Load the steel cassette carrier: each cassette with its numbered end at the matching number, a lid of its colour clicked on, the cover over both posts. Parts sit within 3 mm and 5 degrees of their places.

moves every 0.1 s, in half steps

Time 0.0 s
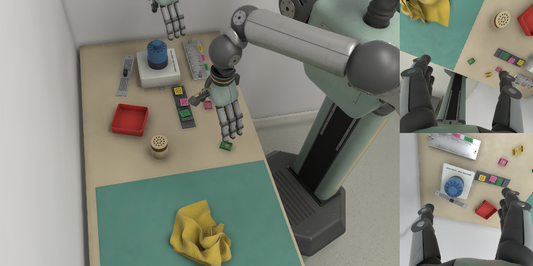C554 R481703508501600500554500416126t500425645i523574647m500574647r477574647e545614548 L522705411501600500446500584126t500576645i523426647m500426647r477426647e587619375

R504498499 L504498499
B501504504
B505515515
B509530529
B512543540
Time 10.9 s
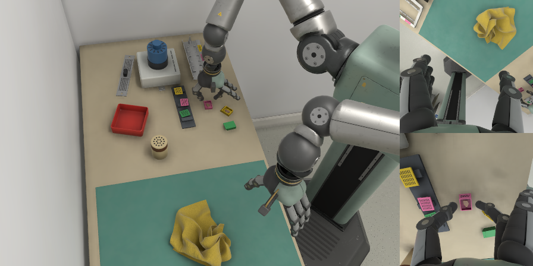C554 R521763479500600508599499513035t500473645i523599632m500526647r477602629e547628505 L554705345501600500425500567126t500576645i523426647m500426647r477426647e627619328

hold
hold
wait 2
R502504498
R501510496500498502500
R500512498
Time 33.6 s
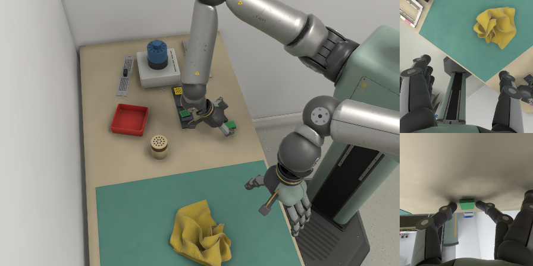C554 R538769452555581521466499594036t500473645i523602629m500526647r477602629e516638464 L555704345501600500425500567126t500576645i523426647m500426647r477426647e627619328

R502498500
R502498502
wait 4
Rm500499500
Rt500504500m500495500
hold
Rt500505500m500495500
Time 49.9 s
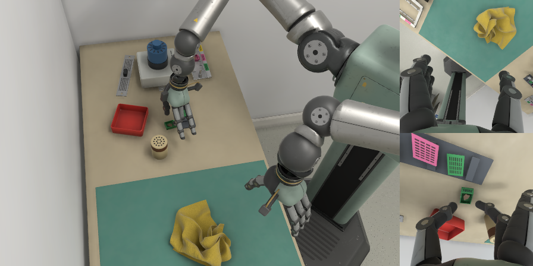C554 R488762454485598489556499417035t500473645i523601631m500525647r477600631e538646509 L555704345501600500425500567126t500576645i523426647m500426647r477426647e627619327

R504518501
hold
R502502500
hold
hold
R504506499
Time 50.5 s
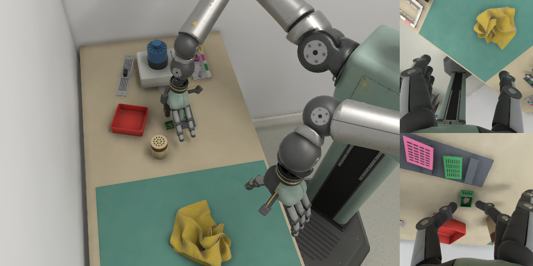C554 R488764454485598489555499416035t500473645i523601631m500525647r477600631e537648509 L555704345501600500425500567126t500576645i523426647m500426647r477426647e627619327

R504514499
R504516499
R504514499t500501501i500502498m500498500r500502498
R504510499t500504501m500495500
R504506501t500504500m500495500
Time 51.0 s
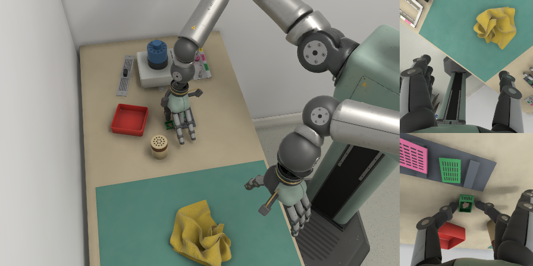C554 R488768453485598489555499416033t500474645i523601631m500524647r477600632e535650508 L555704345501600500425500567126t500576645i523426647m500426647r477426647e627619327

Rt500505500i500502498m500495500
Rt500504499i500501499m500495499r500502498
R502498500t500506498i500498501m500491497r500499501
Ri500496504r500496503
Rt500506498i500495504r500495504
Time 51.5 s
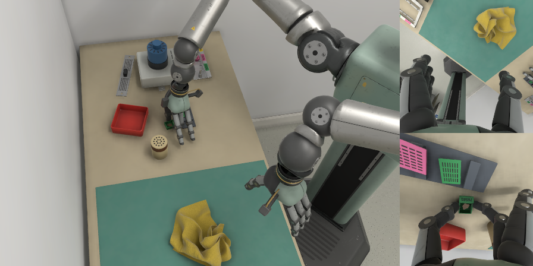C554 R488769454485598489555499416025t500477645i523596635m500520646r477597634e535651508 L555704345501600500425500567126t500576645i523426647m500426647r477426647e627619327

Ri500496503r500495504
R504496499i500496503m500492498r500494504
R504486499i500496503r500496503
R502470502
R506448511500502502500i500499501r500498501
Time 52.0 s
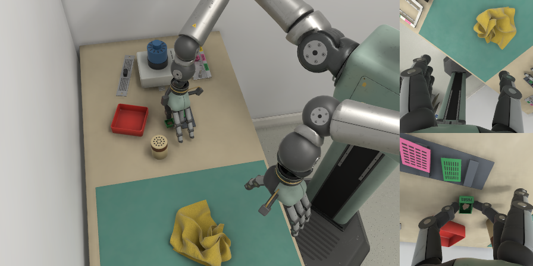C554 R489765454485598489555499416025t500478645i523591639m500520646r477591639e536649508 L554704345501600500425500567126t500576645i523426647m500426647r477426647e627619327

R512434529r500499500
R526440565498504502500
R537456602496506503500r500497502
R544476621496508503500r500495503
R545492627496510503500
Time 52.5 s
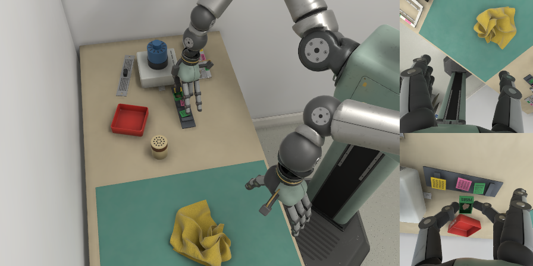C554 R497753477482598489550499413025t500478645i523591639m500520647r477586641e555631513 L555704345501600500425500567126t500576645i523426647m500426647r477426647e627619327

R545500627496512503500
R545500629496510503500
R545500629496510503500t500505499r500498501
R545502627496510503500
R541510615498508502500
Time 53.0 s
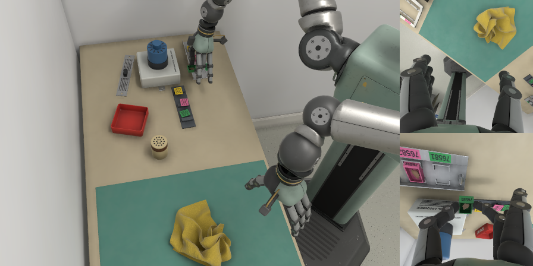C554 R507754509479597487542497409025t500478645i523591639m500520646r477584642e574626518 L555704345501600500425500567126t500576645i523426647m500426647r477426647e627619327

R536520596498506502500
R523536561
R513546532
R506538511
R504524501
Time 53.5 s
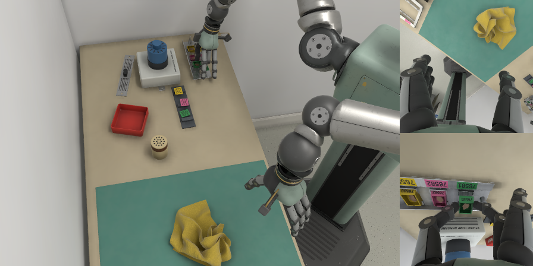C554 R512764524478597486540496408025t500477645i523591639m500520646r477583643e575632522 L554705345501600500425500567126t500576645i523426647m500426647r477426647e627620328

R502510500
R502502500
hold
hold
R502498500500502500500
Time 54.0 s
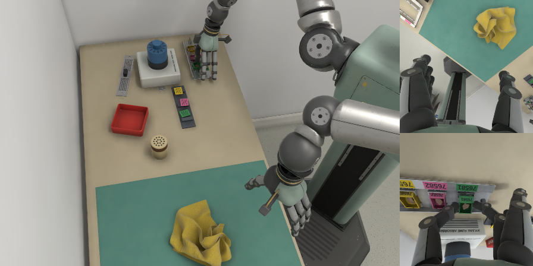C554 R512765524478597487539497408025t500477645i523591639m500520646r477583643e574633522 L555704345501600500425500567126t500576645i523426647m500426647r477426647e627619327

R502500500500504500500
R502500500500504500500
R502502500
R502504500
R504504501
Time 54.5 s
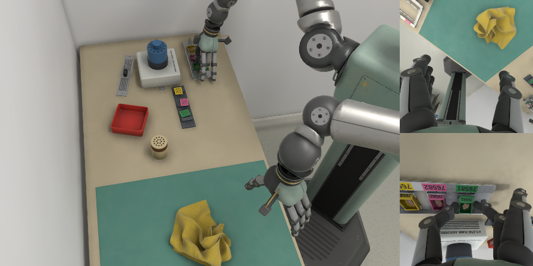C554 R512766524478597487537496407025t500477645i523591639m500520646r477583643e574634523 L555704345501600500425500567126t500576645i523426647m500426647r477426647e627619327

R504504501
R504502501
R504502499
R502506500
R502508500
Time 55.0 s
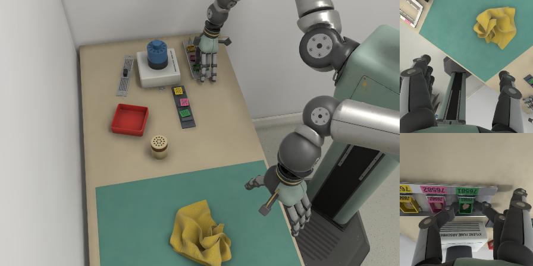C554 R512767525477597487537497407024t500478645i523591639m500520647r477583643e573635523 L555704345501600500425500567126t500576645i523426647m500426647r477426647e627619327

R502498500
hold
hold
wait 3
Rr500499500
R504500501t500502500m500496499
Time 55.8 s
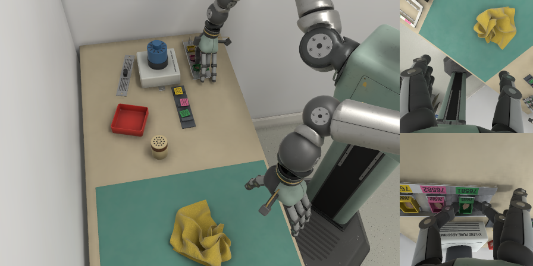C554 R512767524478597487537497407025t500478645i523591639m500520647r477583643e573635523 L555704345501600500425500567126t500576645i523426647m500426647r477426647e627619328

Rt500499500m500500501r500501500
Rm500501500r500501500
Rt500499500
R502500500t500498500m500501499
Rt500497500m500502499
R502498500t500496500m500502500
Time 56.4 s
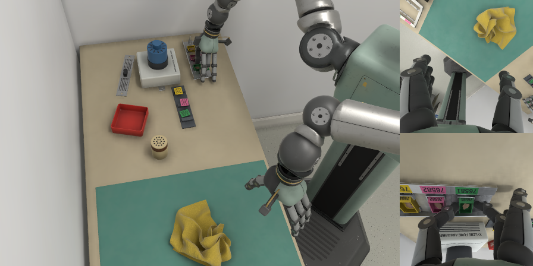C554 R513767525477597487537497407028t500477644i523591639m500522647r477584643e573635523 L555704345501600500425500567126t500576645i523426647m500426647r477426647e627619328

R502492500t500496500
R502472500t500496500
R502454500t500499500i500505496m500501500r500508495
R504448501t500501500i500508494r500512492
R504454499i500508494r500513491
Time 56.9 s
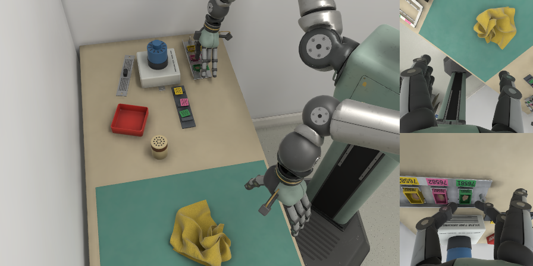C554 R513759524478597487537497407033t500473645i523592638m500524647r477589639e577629521 L555704345501600500425500567126t500576645i523426647m500426647r477426647e627619327

R502474500i500506496r500512491
Ri500504496
R500498502i500505495r500505496
Rr500503498
Rt500499501m500501500
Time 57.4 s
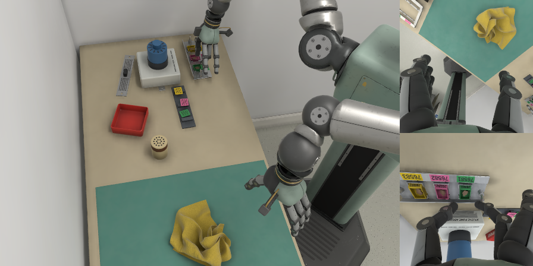C554 R513756525478597487537496407032t500474644i523600631m500524647r477601630e578627520 L554704345501600500425500567126t500576645i523426647m500426647r477426647e627619328

Rt500493503m500508502
Rt500478505m500523504r500501499
Rt500460502m500535502
Rt500460499m500541498
Rt500467496m500530496
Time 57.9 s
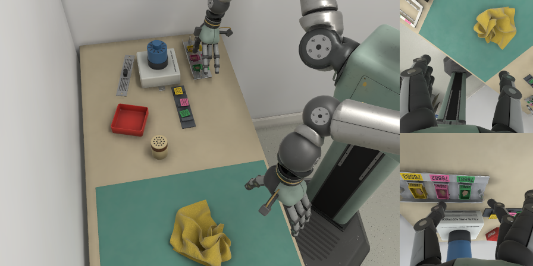C554 R513756525478597487537497407097t500443649i523602629m500557650r477601630e578627520 L555704345501600500425500567126t500576645i523426647m500426647r477426647e627619328

Rt500482496
Rt500491497
hold
Rt500500499m500499500r500501499
R502494498t500504499m500495500
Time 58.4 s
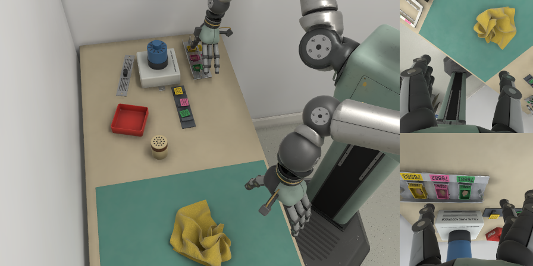C554 R513756525478597487537497407126t500426646i523602629m500573647r477601630e578627520 L555704345501600500425500567126t500576645i523426647m500426647r477426647e627619328

R501488496500496500500t500507500m500492500
R501482490500492500500t500509499m500490499
R499480480502488500500t500510499m500490499r500502498
R495482466502482498500t500509499m500490499
R491486455501476496500t500507500m500490500
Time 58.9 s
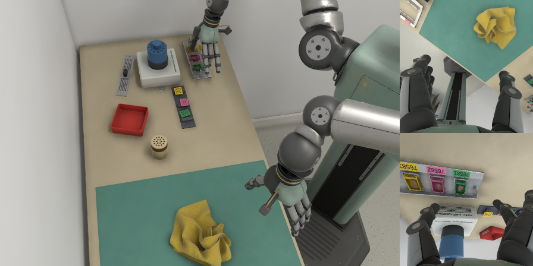C554 R512752520480597486546497411103t500438645i523602629m500558646r477600631e577624517 L555704345501600500425500567126t500576645i523426647m500426647r477426647e627619328

R490490447503468495500t500506500m500489500
R489494441503462495500t500506500m500489500
R487496437505456495500t500507500m500488496
R487496437505452495500t500508499m500488491
R487498439506450497500t500509500m500489488
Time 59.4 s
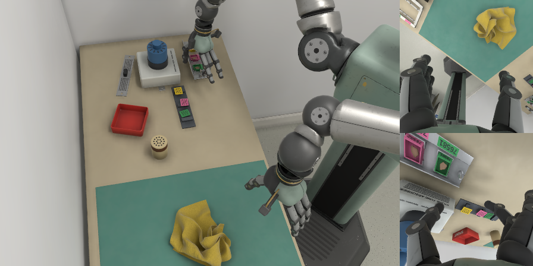C554 R508751504490598484575497434076t500447645i523602629m500540643r477600631e566621511 L555704345501600500425500567126t500576645i523426647m500426647r477426647e627619328

R487498441508450497500t500509498m500490488
R489498441508450497500t500509495m500490492
R489496439508450497500t500509492m500496496
R489496439508450499500t500509489m500497499
R487498441508450499500t500510488m500497500
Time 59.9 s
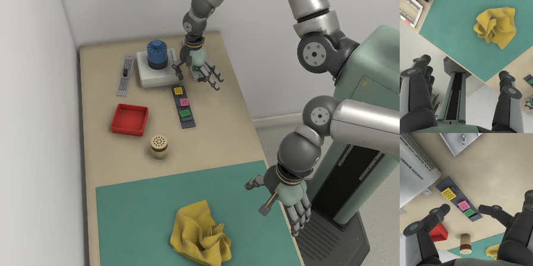C554 R504751487500599489597498476050t500461638i523602629m500529631r477600631e554619503 L555704345501600500425500567126t500576645i523426647m500426647r477426647e627619328

R487498441508450501500t500510491
R489502439508452501500t500508496m500499500
R489510441508454501500t500498504i500499501m500496499r500501499
R490520445506458501500t500495503i500501500m500499500r500502498
R493530454505464503500t500498499
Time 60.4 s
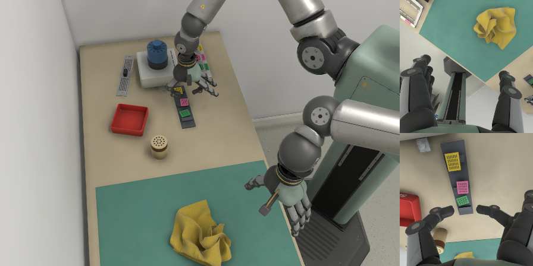C554 R501754471503600497598498521040t500467632i523602629m500525630r477600632e543621495 L555704345501600500425500567126t500576645i523426647m500426647r477426647e627619328

R495538466505470503500t500503497m500501500r500503497
R497540480504478501500
R499536490502484502500
R502532498500490502500t500503499
R502526500500494502500t500503500r500504496
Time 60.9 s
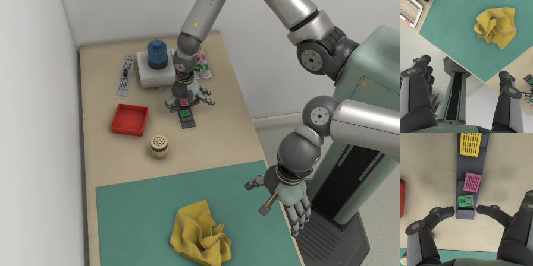C554 R499765466502600500592498540038t500470629i523603629m500526630r477599632e534629493 L554704345501600500425500567126t500576645i523426647m500426647r477426647e627619327

R502518502
R504510499
hold
R502498500
hold
hold
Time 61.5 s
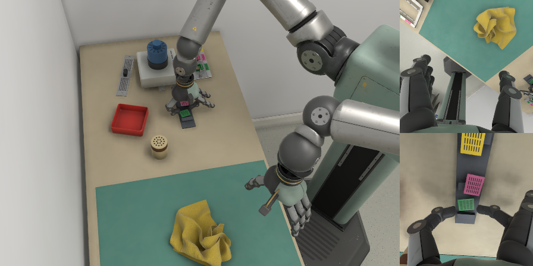C554 R499768466501600501591499541036t500473629i523603629m500526630r477599632e532632493 L555704345501600500425500567126t500576645i523426647m500426647r477426647e627619327

R504504499
R504510499
R502512500
R502510500t500501500m500498500r500503497
R502506500t500504500m500495500
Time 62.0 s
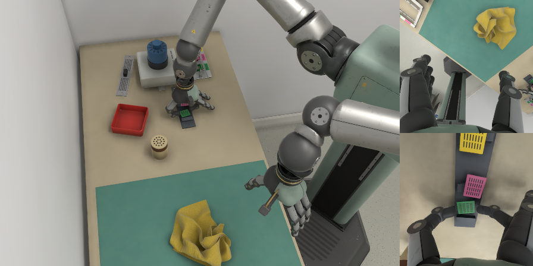C554 R499771466501600501591498541035t500473629i523603629m500525630r477599632e531634493 L555704345501600500425500567126t500576645i523426647m500426647r477426647e627619327

R502502500
Rt500504500m500495500
Rt500503500
R502498502t500503500
Rt500499499i500499501m500498499
R502496500t500501498i500496503m500495498r500501499
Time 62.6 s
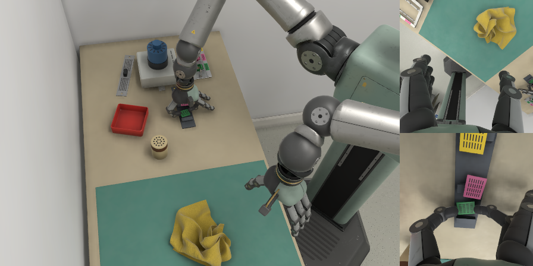C554 R499771466501600501591499541027t500476630i523603629m500521631r477598633e530635494 L555704345501600500425500567126t500576645i523426647m500426647r477426647e627619327

R502486500i500494505r500499501
R504472501t500503498i500494505m500495498r500498502
R505448509500502500500t500503499i500494505r500498502
R509430523500504500500i500494505r500498502
R515434560500508500500i500494504
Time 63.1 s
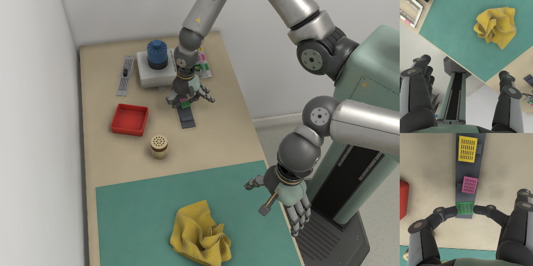C554 R500759470501600501592499539027t500475629i523594636m500520630r477595636e537626493 L555704345501600500425500567126t500576645i523426647m500426647r477426647e627619327

R523452600500512500500i500497502r500499501
R526476625500512500500
R526492634500514498500i500498501
R527500631500514498500
R527500631500514500500
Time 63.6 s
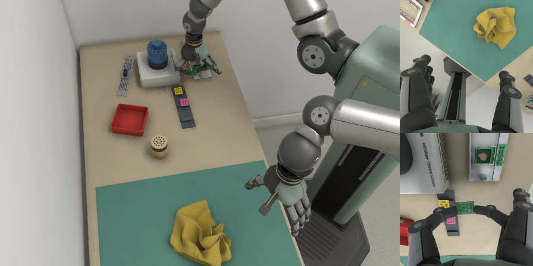C554 R507755504502600500596498527027t500475629i523589639m500520630r477594637e550619499 L554704345501600500425500567126t500576645i523426647m500426647r477426647e627619328

R525506618500512502500i500497502
R523516602500508500500
R516534568500504500500
R507546533502502500500
R504542512502502500500
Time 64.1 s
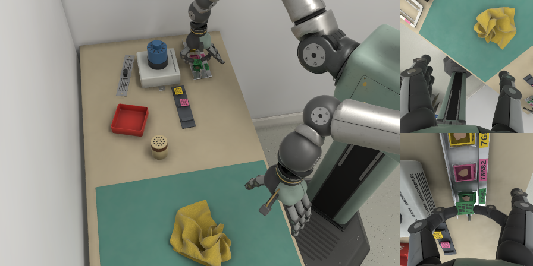C554 R510763524502600500598498521027t500475629i523587641m500520630r477594637e550625505 L555704345501600500425500567126t500576645i523426647m500426647r477426647e627619327

R502526502
R502510500
R504500499
hold
hold
hold
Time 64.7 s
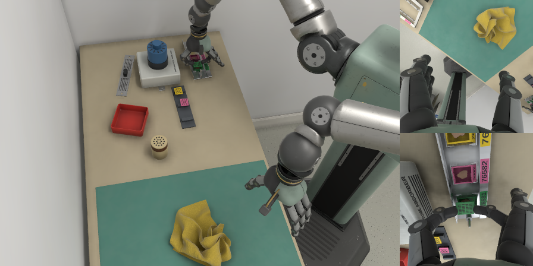C554 R511766524502600500598498521027t500475629i523587641m500520630r477594637e548628506 L555704345501600500425500567126t500576645i523426647m500426647r477426647e627619327

R504502501500498500500
R505504503
R505506503500498502500
R502506502
R502506500
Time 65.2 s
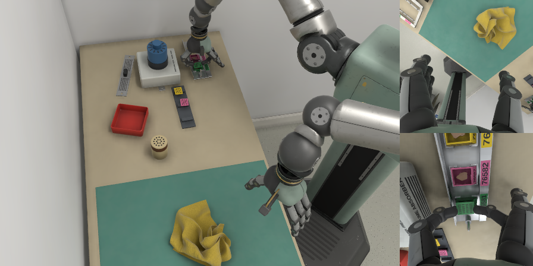C554 R511767525501600500597499522027t500475629i523587641m500520630r477594637e548629506 L555704345501600500425500567126t500576645i523426647m500426647r477426647e627619327

R502506500
R504506499
R504504499
hold
R502498500
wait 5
Rt500502499m500497499
R504500499t500501500m500499500
Rt500499500m500501500
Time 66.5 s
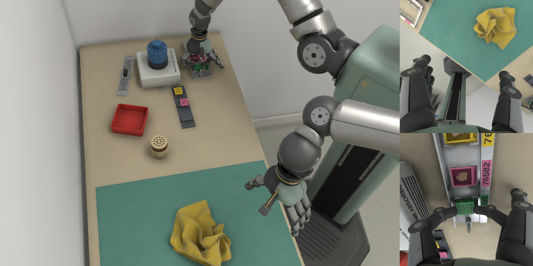C554 R511769524501600501597499522027t500475629i523587641m500520630r477594637e547630507 L555704345501600500425500567126t500576645i523426647m500426647r477426647e627619327

hold
R502500502t500498500m500502500
Rt500498500m500502500
R502496500t500495501m500504500
R502494500t500494501
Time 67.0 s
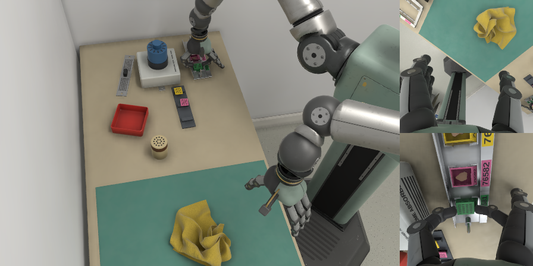C554 R511769524501600500597499522033t500473629i523587641m500523630r477594637e547630507 L555704345501600500425500567126t500576645i523426647m500426647r477426647e627619327

R502490500
R502486500t500505500i500516488m500498500r500509492
R502488500t500510499m500494500
R502492500502500498500t500513499m500490500r500508493
Rt500502500m500499500
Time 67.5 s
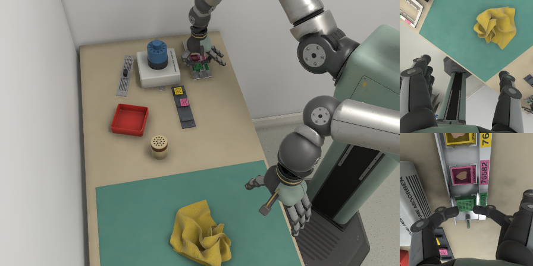C554 R511766524502600501597498522021t500479629i523601630m500518631r477599632e548628506 L555704345501600500425500567126t500576645i523426647m500426647r477426647e627619327

R500498500500502498500t500501499i500498502m500497498r500502498
R502498502500502498500t500498500i500501499m500498500r500503497
Rt500503500m500496501
R504502499t500504500m500496501
R502508500t500505500
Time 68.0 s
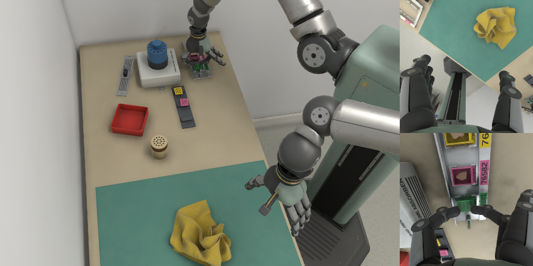C554 R511767524503600501598496521017t500480629i523600631m500515631r477599633e547628506 L555704345501600500425500567126t500576645i523426647m500426647r477426647e627619327

R502512500t500505500m500498500
R502514500t500504500
R502514500t500500499i500502498m500497499
R504518499t500500499i500499500m500496499r500501499
R504522499i500497502r500498501
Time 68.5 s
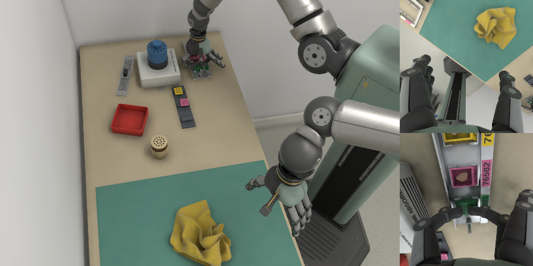C554 R511769524503600501598497521007t500485626i523599633m500510628r477598633e546631507 L555704345500600500425500567126t500576645i523426647m500426647r477426647e627619327

R504526499i500497502r500497502
Rt500499503i500499501r500498502
hold
R504520497
Ri500501499
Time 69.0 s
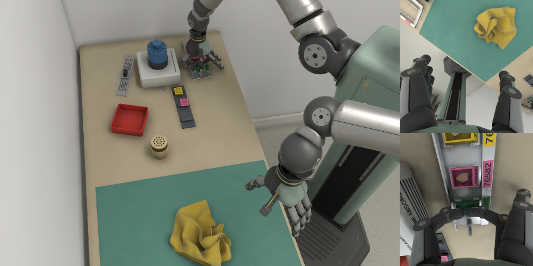C554 R510770525502600501598497521001t500488623i523594636m500506625r477594636e545632507 L555705345500600500425500567126t500576645i523426647m500426647r477426647e627620328

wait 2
Ri500498501r500499501
Rt500497505i500497502
Ri500496503
Ri500496503
R506514497i500498501m500504505r500501499
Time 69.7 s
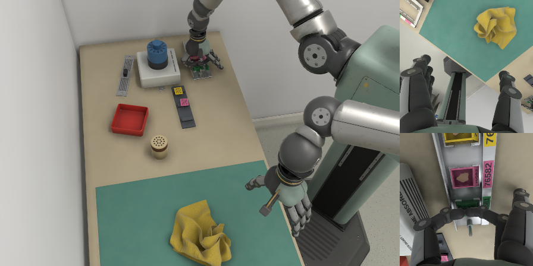C554 R510770525502600501598497521000t500488623i523590639m500506625r477593637e545632507 L555704345500600500425500567126t500576645i523426647m500426647r477426647e627620328

R506502497t500495505i500505496m500507505r500504496
R506482497500498498500t500494506i500509493m500510506
R506454497500494498500t500491505i500512491m500514505r500506495
R502430484500484500500t500488504i500509493m500514502r500505496
R496422456500468502500t500487502m500513501
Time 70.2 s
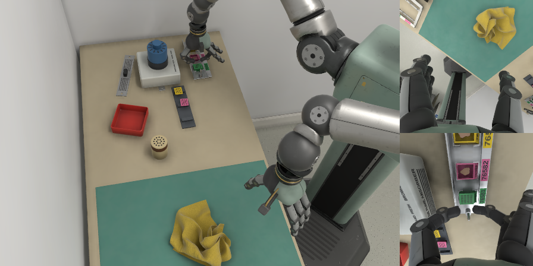C554 R510762523503600501596496527021t500480629i523601631m500518631r477594636e549624504 L554704345501600500425500567126t500576645i523426647m500426647r477426647e627619328

R488440433500452502500t500489501m500510500r500505496
R480470416500442500500t500493501
R477492408500436500500
R477500408498432500500t500499500r500504497
R478500408498434500500t500500499r500504496
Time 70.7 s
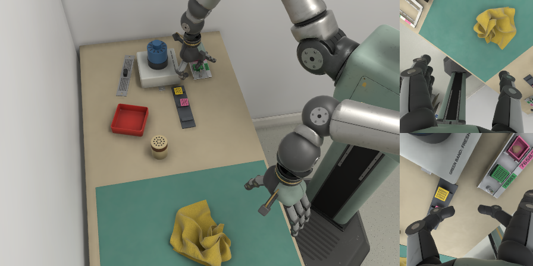C554 R505754501502600502568497574041t500470630i523602629m500528631r477598633e546616492 L554704345501600500425500567126t500576645i523426647m500426647r477426647e627619328

R480498408498436502500r500504496
R481504412498442502500
R482518422498452500500
R488534443500466500500
R493544469500476500500
